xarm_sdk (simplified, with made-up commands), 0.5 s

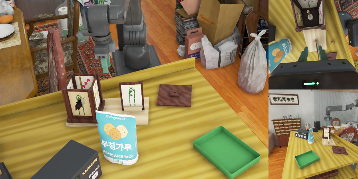R 519 -172 1122, 0 1 -100, -96 28 0, 35. Camera 1730 -189 1906, -80 8 -60, 15 99 -8
arm.set_servo_cartesian([519.4, -172.2, 1122.4, 179.8, 0.4, -106.5])
arm.set_gripper_position(272)

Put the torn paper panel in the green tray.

arm.set_servo_cartesian([541.7, -285.3, 1122.2, 179.9, 0.1, -106.5])
